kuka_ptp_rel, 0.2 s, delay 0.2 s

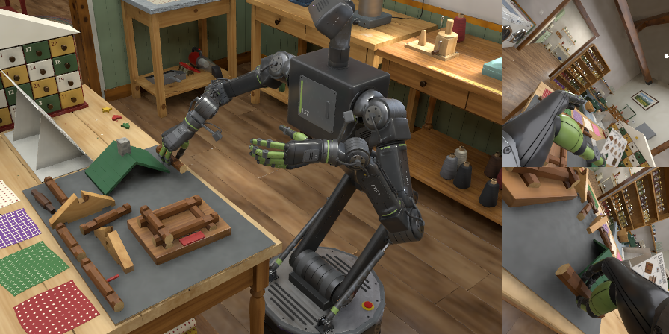R joints 30 54 -35 126 24 -95 33, 447 -317 61, 2 -39 -92, 100 4 0, 20, tips 15 29 124, 23 65 125, 5 64 125, -9 40 59, -21 40 53. L joints 18 38 13 137 71 -55 87, 423 169 363, 23 -97 3, -97 -23 -4, 96, tips 15 12 123, 21 -106 124, 4 -106 125, -13 -107 122, -28 -104 102. Torso joints 367. Base. Camera 1192 1115 1049, -51 -67 -54, -80 60 0

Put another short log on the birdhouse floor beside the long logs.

R: PTP_REL {A1 5.47, A2 -8.67, A3 -3.99, A4 -2.91, A5 -3.22, A6 -6.34, A7 0.54}
R: GRIP(5.5)
R: SET_thumb({thumb_x -1.8, thumb_y 0.7, thumb_z 1.0})
R: SET_ring({ring_x -1.0, ring_y 0.7, ring_z -1.4})
R: SET_little({little_x -0.3, little_y 0.8, little_z -1.8})
